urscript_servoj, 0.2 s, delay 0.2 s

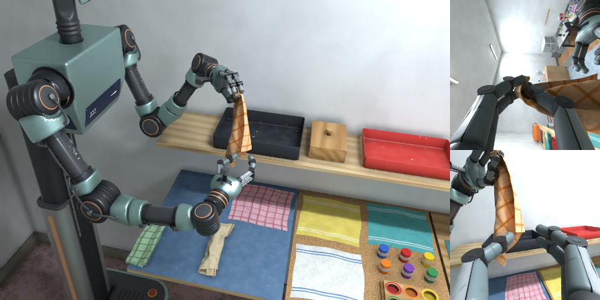R joints 22 4 76 104 -77 6, 588 -44 1268, 22 95 21, 98 -22 0, 35, tips 0 -27 145, 12 26 146, -12 25 147. L joints 18 -4 130 52 -71 -28, 546 49 1440, 64 -76 0, 0 0 -100, 0, tips 0 5 143, 12 -7 146, -12 -7 146. Torso joints 939. Base. Camera 754 -1015 1975, -18 80 -56, 97 23 2
servoj([0.3845, 0.0680, 1.3346, 1.8233, -1.3399, 0.1055]) # right
rq_move(184) # right
set_thumb([0.000, -0.027, 0.145]) # right
set_index([0.012, 0.026, 0.146]) # right
set_middle([-0.012, 0.025, 0.147]) # right
servoj([0.3061, -0.0652, 2.2658, 0.9141, -1.2455, -0.4823]) # left
rq_move(255) # left
set_thumb([0.000, 0.005, 0.143]) # left
set_index([0.012, -0.007, 0.146]) # left
set_middle([-0.012, -0.007, 0.146]) # left
set_torso([0.939])
set_base([0.000, 0.000, 0.0000])

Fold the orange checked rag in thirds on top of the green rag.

servoj([0.4452, 0.0032, 1.2702, 1.7615, -1.3404, 0.1028]) # right
rq_move(182) # right
set_thumb([0.000, -0.027, 0.146]) # right
set_index([0.012, 0.026, 0.147]) # right
set_middle([-0.012, 0.026, 0.147]) # right
servoj([0.3057, -0.0668, 2.2672, 0.9141, -1.2471, -0.4834]) # left
set_thumb([0.000, -0.004, 0.139]) # left
set_index([0.012, 0.004, 0.141]) # left
set_middle([-0.012, 0.001, 0.142]) # left
set_base([0.000, 0.000, -0.0001])
